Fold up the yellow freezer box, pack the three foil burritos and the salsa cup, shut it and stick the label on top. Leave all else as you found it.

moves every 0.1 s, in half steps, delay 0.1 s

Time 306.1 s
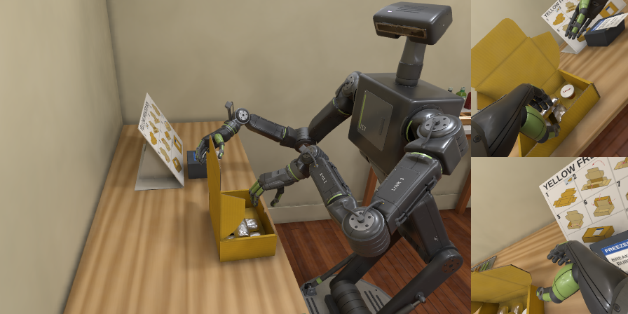C528 R477652535496543410404523515063t515508624i521585626m504585625r488586621l473588609e574655581 L525664482483599501598517491039t515480624i521426625m504426625r488426621l473423610e576629405

hold
L503500497
hold
hold
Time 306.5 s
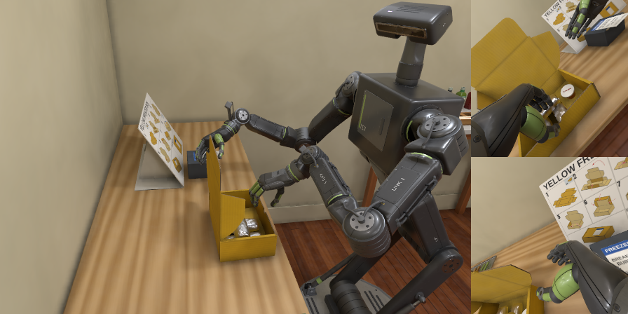C528 R477653535496543410404523515063t515508624i521585626m504585625r488586621l473588609e574655581 L525664482483599502598517491039t515480624i521426625m504426625r488426621l473423610e576629404

hold
R477500491 L503524495500498500500t500495500i500505500m500504500r500504500l500503500
R450504482500498500500 L502548490500496500500
R441504477 L501558492500496500500i500505500m500504500r500504500l500503500
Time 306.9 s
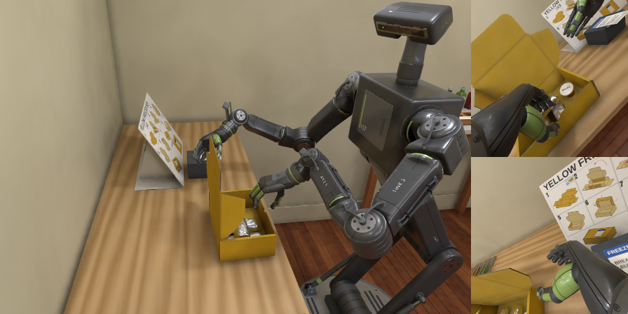C528 R473653534496543410404523515063t515508624i521585626m504585625r488586621l473588609e572654580 L526668482483599501598517492034t515478624i521429625m504428625r488428621l473425610e577630404

R441504477500498500500 L500552494t500496500i500505500m500504500r500504500l500503500e514516501
R450504472 L503530497t500496500i500505500m500504500r500504500l499503500
R461504470500498503500 Lt500496500i500505500m500504500r500504500l499504500
R478508461501498504500 L504498499t500496500i500505500m500504500r500504500l500505500
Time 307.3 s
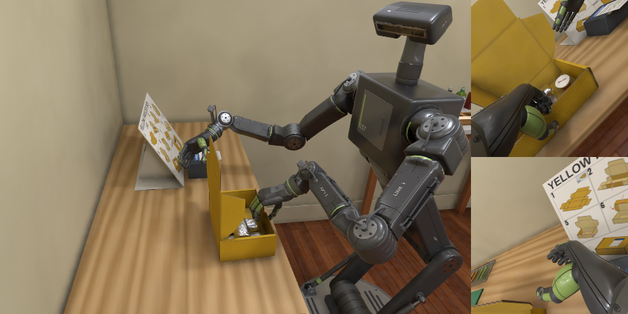C528 R460655527499543410403523512063t515508624i521585626m504585625r488586621l473588609e559646572 L525677481483599501598517493023t515473624i521436626m504434625r488433621l472429610e580634404

R490508454500498506500 Lt500496500i500505500m500504500r500504500l500506500
R502508443498496507500 Lt500496500i500506500m500504500r500504500l500506500
R509508443498496507500 Lt500496500i500506500m500504500r500504500l500506500
R509504464 Lt500496500i500506500m500504501r500504500l500506500
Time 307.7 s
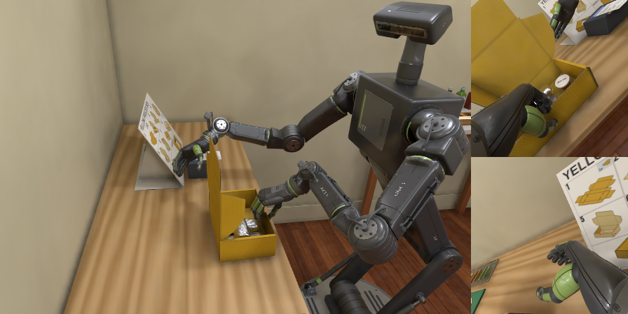C528 R459657516500542409402518509063t515508624i521585626m504585625r488586621l473588609e558647566 L526677480483599501598517493012t515468624i521442626m504439625r488438621l472437610e580634404

Lt500496500i500506500m500504500r500504500l500506500
Lt500496500i500506500m500505500r500504500l500506500
Lt500496500i500503499m500506500r500504500l500506500
R503498500 Lt499500500r500504500
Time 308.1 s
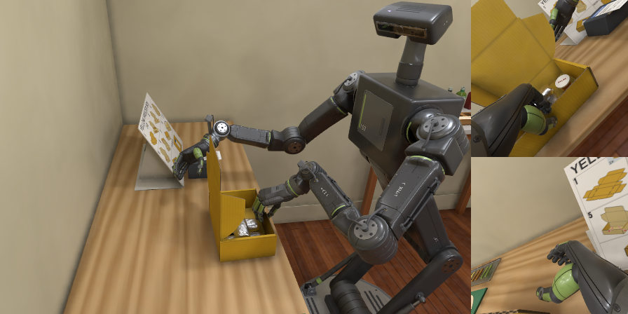C528 R459657514500542409402518509063t515508624i521585626m504585625r488586621l473588609e559647565 L525677480483599501598517493004t515464625i521447626m504445625r488443621l472444610e580634404

Lt500498500i500503499m501500500r500507500l500505499
Lt501491497i499508498m500500499r500508500l500505499
Lt502483494i499512496m500502498
L501504502t502478491i499515494m500505497
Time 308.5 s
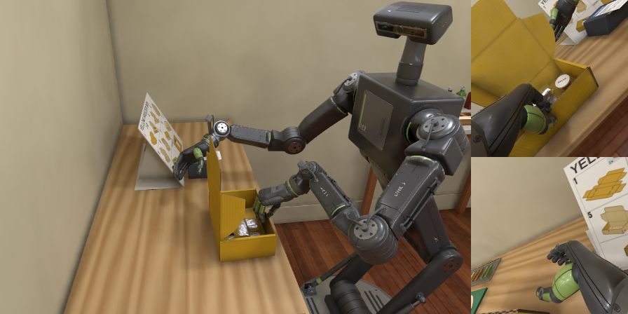C528 R459657514499542409402518509063t515508624i521585626m504585625r488586621l473588609e559648565 L525677480483599501598517493001t515463624i521447626m504447625r488452622l472450609e580634404

L501508502
L501512502i498515494r500501500
L501514502500500500500
L501514502i497516493m500501500
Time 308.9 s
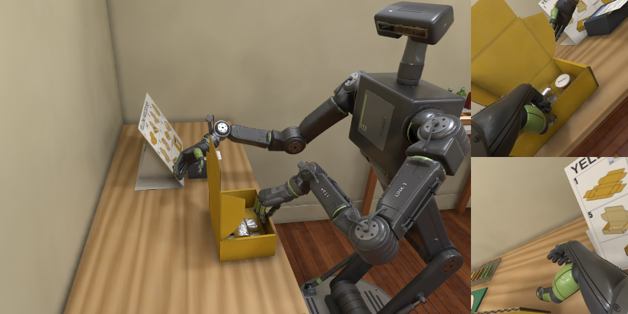C528 R460657514499542409402518509063t515508624i521585626m504585625r488586621l473588609e559647565 L526677480482598502598518494000t516461624i522447626m504450623r488453621l472451609e581634404

hold
hold
hold
R522498510498498501500
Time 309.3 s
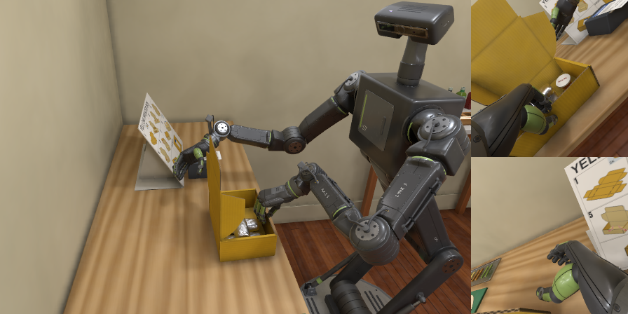C528 R460657514499542409402518509063t515508624i521585626m504585625r488586621l473588609e559647565 L525677480482598501598518494000t518462624i526448626m504450623r488453621l472451609e581634404

R542498519497496503500
R551500517494492505500
R551502507494488508500
R548504498492484509500
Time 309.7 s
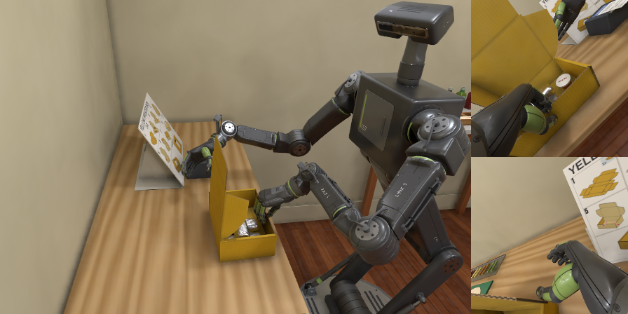C528 R470657517503539408401514503061t515509624i521585626m504585625r488586621l473588609e566653569 L525677480482598501598518494000t518462624i526448626m504451623r488453621l472451609e581634404

R545504491491480508500
R536502480491476508500
R526500472492472509500t499495500
R520496465492470506500t499493500 Li493517493
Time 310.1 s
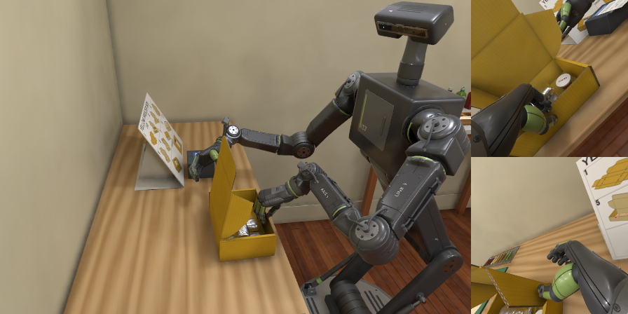C528 R478658513517534407401507485057t515513624i521585626m504585625r488586621l473588609e568654569 L525677480482598501598518494000t518462624i526448626m504451623r488453621l472451609e580634404

R518494459494468505500t500492500
R515492453495470504500t501491500
R515494453496476501500
R510496468497486500500t502494500
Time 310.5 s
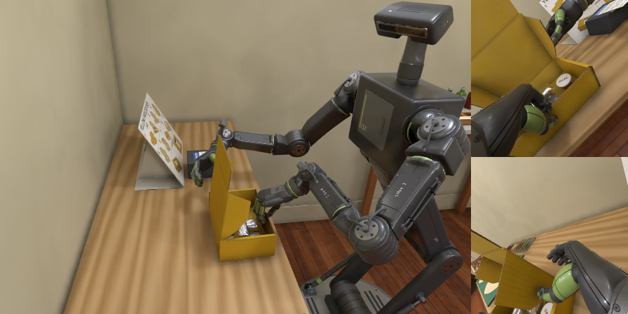C528 R482657504536530412407504464065t514506624i521585626m504585625r488586621l473588609e562650565 L525677480482598501598518494000t518463624i527449626m504451623r488453621l472451609e580634404

Rt502498500 Lt500478492i492517492
hold
Rt502501500
Rt502502500 Lt503480493i497516493
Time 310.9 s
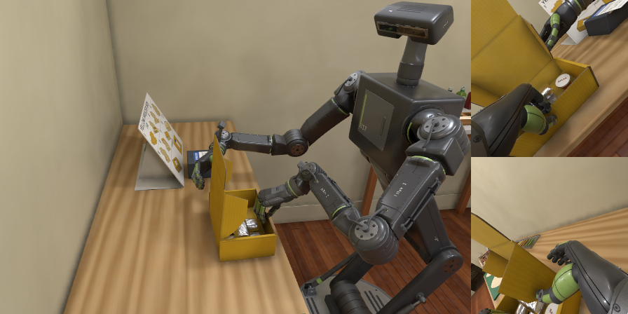C528 R482657503538530412408504462066t514504624i521585626m504585625r488586621l473588609e561650564 L525677481482598501598518494000t516462624i521448626m504450623r488453621l472451609e580634404

hold
Ri500499500m500499500r500499500l500499500
R502498496t500507500i500496500m500495500r500495500l500495500
R504496489500502500500 Lm500502499
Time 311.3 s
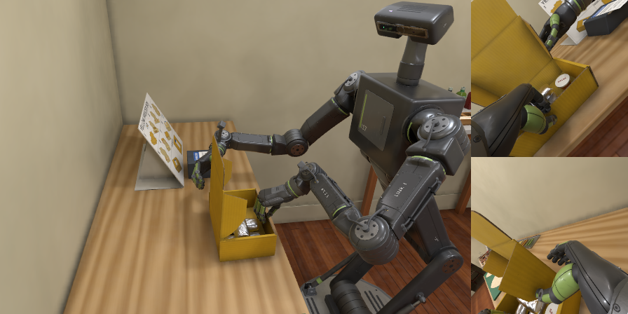C528 R482656503538530412408504462063t515506624i521584626m504584625r488584621l473586609e561650564 L525677481482598502598518494000t516461624i521448626m504450623r488453621l472451609e580634404

R504496483i500495500m500495500r500495500l500496500e508504504
R504498483501504502500t500506500i500495500m500495500r500495500l500496500e506504510
R505498485t500501500i500495500m500495500r500495500l500495500e508504506
R504498483500504500500i500495500m500495500r500495500e506506498
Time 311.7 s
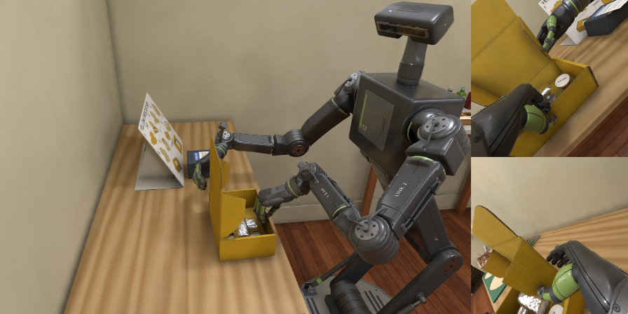C528 R483656500536531412407504464051t514511624i521577626m504577625r488578621l473580609e562650565 L525677481482598502598518494000t516461624i521448626m504450623r488453621l472451609e580634404

R503498485i500495500m500495500r500495500l500496500
R503500485500502500500i500494500m500495500r500495500l500495500
R501498486500504500500i500494500m500495500r500495500 Lt502481493m501502499
R501498486i500494500m500495500r500495500l500495500e501502502
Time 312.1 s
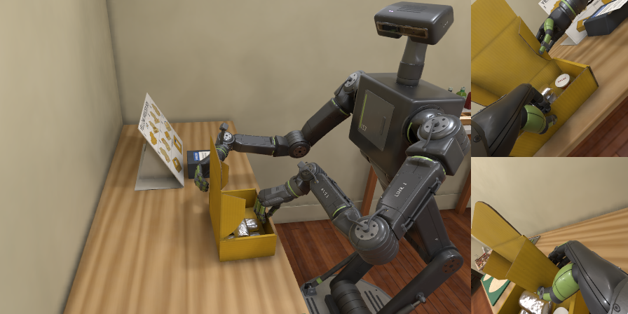C528 R483656497534531411406504465047t514510624i521571626m504572625r488572621l473575609e563651564 L525677481482598502598518494000t516462624i521448626m504450623r488453621l472451609e580634404

R500498487i500494500m500495500r500495500l500495500e500498506
R498498491500502500500i500494500m500495500r500495500l500495500e498498507
R498498491i500494500m500495500r500495500l500495500e500498503
R498498491500502500500i500494500m500495500r500495500l500495500e499498498
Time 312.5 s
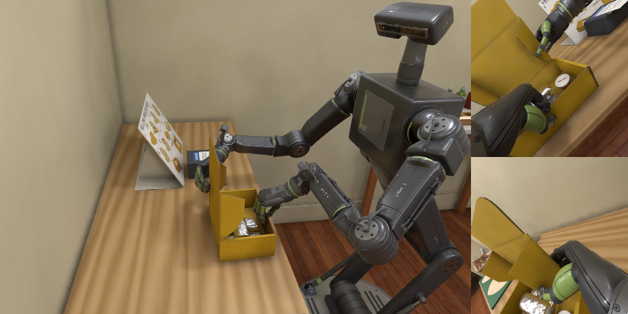C528 R483656494533531411406504467040t514509624i521563626m504565625r488565621l473568609e562651565 L525677481482598502598518494000t516462624i521448626m505450623r488453621l472451609e580635404

R496498493i500494500m500495500r500495500l500495500
R498498494i500494500m500495500r500495500l500495500
R498498494i500499500m500495500r500495500l500495500
R499498493i500500499m500495500r500495500l500495500
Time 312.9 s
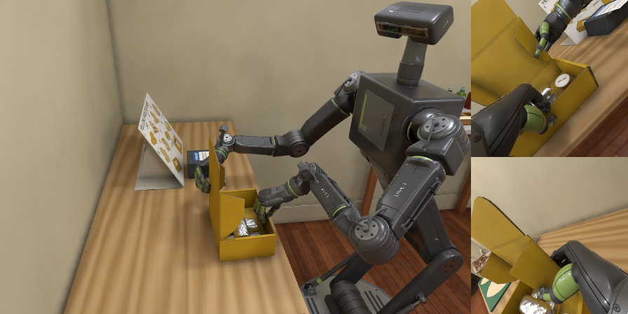C528 R482656493532530410406504467034t514509624i521558626m504558625r488559622l473561609e562650564 L525677481482598502598518494000t516462624i521448626m505450623r488453621l472451609e580634404

R498498491m500495500r500495500l500495500
R496498493t501508500i500497499m500500499r500494500l500493500
R498498494t502517499i500493498m500499498
R499498496t502523498i500489497m500497498
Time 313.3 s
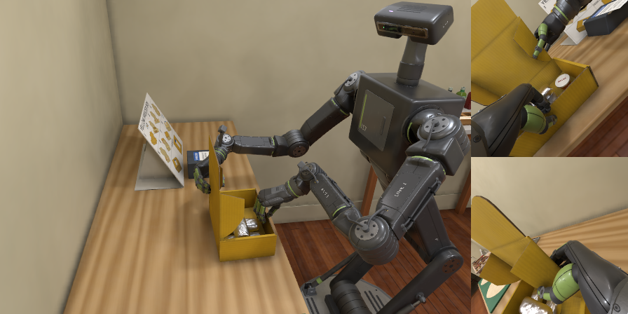C528 R481656492532530410406504467027t514514624i521555625m504556624r487553622l472554609e561650563 L525677481482598502598518494000t516462624i521448626m505450623r488453621l472451609e580634404

R499498498t502524496i499490496m500496498r500497498
Rt501515497i499491497r501495498
Rt501512497i499487496m500493499r501495498l500496500
Lt501482493m500503498
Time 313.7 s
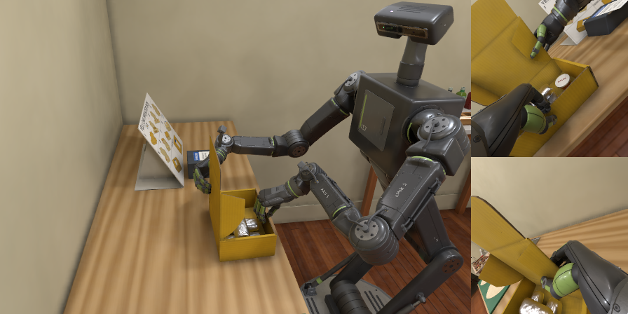C528 R481656491532530410406504467007t515529623i521550624m504551623r488550621l472552609e561650563 L525677481482598502598518494000t516462624i521448626m505450623r488453621l472451609e580634404

Rt501513497i499486496m500493500r501496498
Rt501517496i498486495m501493499
R504498502t500511498i498492497m501496499r500498499 L502510499t500489496i499510496m500502499
R507498505t500503499i499500499m500501499r500501500l500501500 L502502499t500498499i500502499m500501500
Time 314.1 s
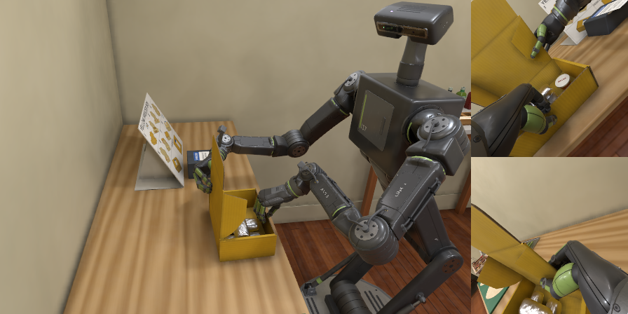C528 R481656492532530410406504467006t515526624i521546624m504547625r489548620l473549609e561650563 L525677481482598502598518494000t516462624i521448626m504450623r488453621l472451609e580634404

R509500508t500500499i501506501m499504500r500503501l500503500 L502498499t500502500i500498500m500498500r500498500l500498500
R512498511t500497499i500505500m499505499r500505500l499505500 L503498500t500504500i500496500m500496500r500496500l500496500
R513498512t500494500i501513500m500512500r499514502l500510500 L503498500t500507500i500490499m500492500r500486501l499492500
R512498514t501485500i501523498m500522500r499524501l500522501 Lt499519500i499486499m500482502r500480501l499479501
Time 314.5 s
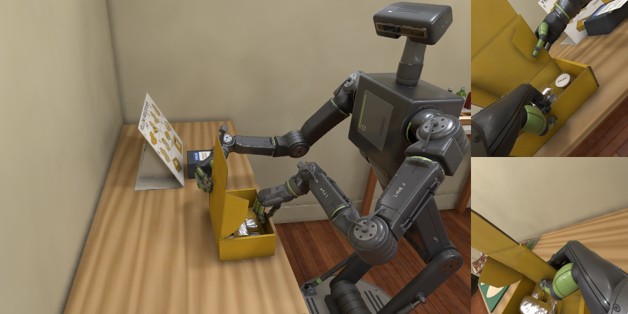C528 R483656493532531410406504467018t514521623i522553625m503555624r488556621l472555609e563651565 L525677480483599501598517494007t516466624i521443626m504446623r488448622l472447609e580634404

R509498516500498500500t501486500i499528497m500522500r500518500l500520500 Lt499514500i499485499m500483502r500484500l499483501
R507498515t501488500i498521498m500515500l500512500 Lt499507500i500490500l501486500
R507498515498498501500i498506501m500505501r500504500l500507499 Lm500495500r500493499l501493499
R504498517498496501500t500498501i500497503 Lm500498500r500495500
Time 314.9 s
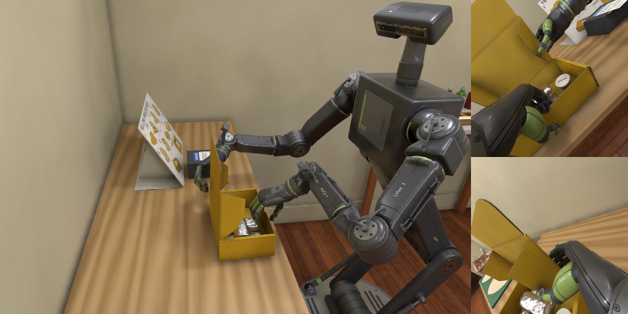C528 R484656497533530411406503466057t515506624i521580623m504576625r488574621l472574610e564652567 L525677481483598501598517493035t515479624i521428625m504429625r488431622l472427609e580634404

R502498521500496500500t500501500
R501498523500496500500t500503501m500499500
R501498523500496500500t500505500i500499500
R498498523500496500500t500505501
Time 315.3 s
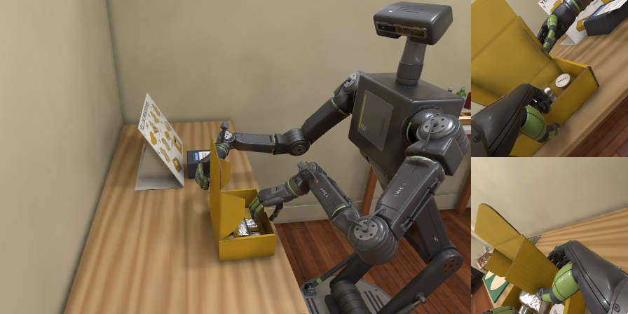C528 R484656502536530412407503463053t515508624i521575626m504576625r488575622l472577609e563650569 L525677481483598501598517493035t515479624i521428625m504428625r488428622l472425609e580634404

R497496521t500504500
R497496518500500500500t500503500
R497498515500504500500 L502484499
R497498515501504502500t500503500 L502452496498504501500
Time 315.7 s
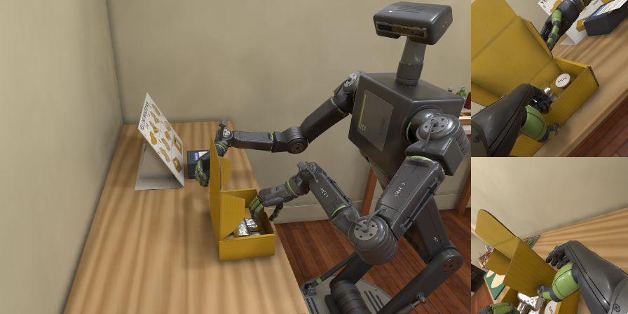C528 R483656506536530412407503463048t515512624i521575626m504575625r488575622l472577609e562650571 L525676480483598501598517493035t515479624i521428625m504428625r488428622l472425609e580634404

R496498520504508499500t500506500 L501434492497510500500e484462482
R493496532506520495500 L500442484496516501500e490456472
R494494542506530492500 L499466477494524502500
R498490547509532489500 L499486472493530501500
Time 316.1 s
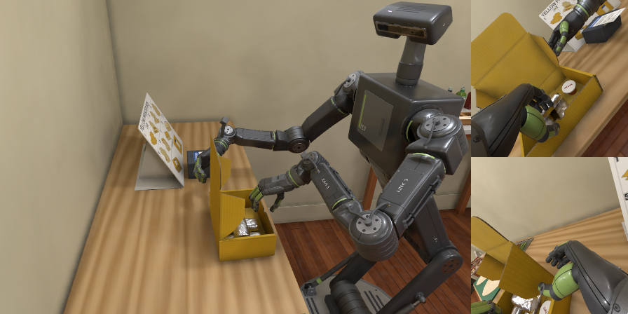C528 R480656513524533409403508477043t515517625i521575626m504575625r488575622l472577609e566651576 L525665477482598500597518481035t515479624i521428625m504428625r488428622l472425609e579626398

R500486547511532488500 L498494467490534501500
R503484547512532487500 L497498466490534501500
R505482543514530488500 L497498466490534501500
R506474535516524491500 L498498467491534502500
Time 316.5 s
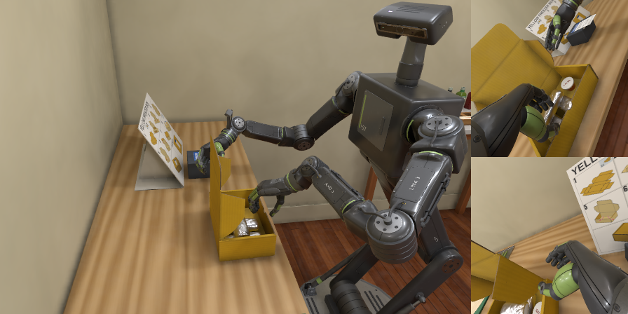C528 R480653522507539408401517499043t515518625i521575626m504575625r488575622l472577609e572652583 L524665471482598498590515458035t515479624i521428625m504428625r488428622l472425609e583620391

R509464526519516497500 L498500467491534502500
R513450512522508505500 L498500467490534501500
R518440500529500509500 L498498467490534501500
R520432493533496514500 L497498466491536502500
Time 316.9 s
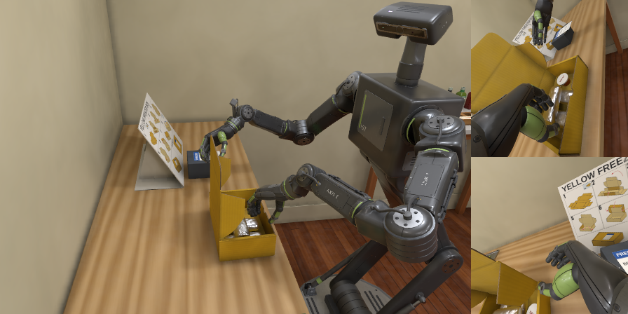C528 R482644527497556417402514513043t515518625i521575626m504575625r488575622l472577609e571648591 L524665463480598495573511433035t515479624i521428625m504428625r488428622l472425609e588610383

R522432492531494515500 L497498466491534502500
R521432490531492515500 L500498466490534501500
R521430490531492515500 L498498467490534501500e502460490
R523430491533492517500 L497498466490534503500e500464494
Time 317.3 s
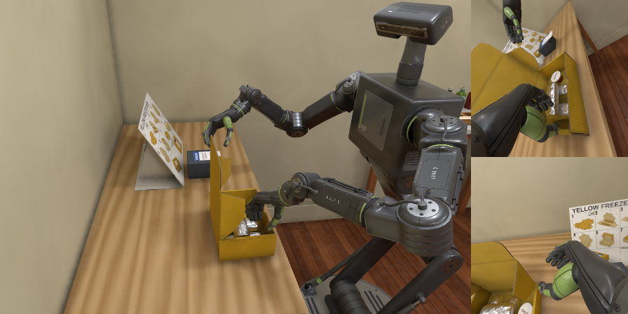C528 R486629526492574433400499510043t515518625i521575626m504575625r488575622l472577609e564640593 L523665455478597494552506415035t515479624i521428625m504428625r488428622l472425609e590602380

R521434488533492517500 L498498467490534503500
R519436482531492515500 L498498467490534501500
R514442467531494515500 L498498473492530499500
R506452445531494515500 L500498487496516501500
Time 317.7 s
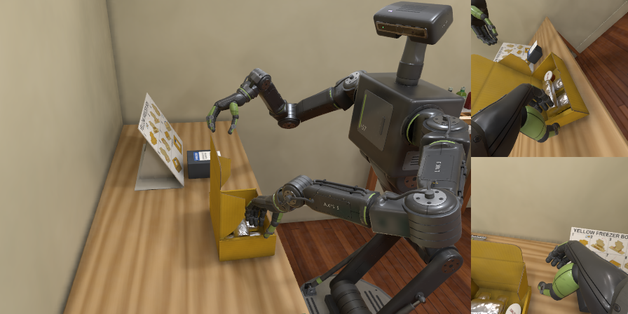C528 R489618523486586450401486504043t515518625i521575626m504575625r488575622l472577609e557632593 L522665449476597493532501405035t515479624i521428625m504428625r488428622l472425609e591598379

R499460425530494514500 L503498497
R493468409530494514500
R490474398529494515500
R489476394529494515500
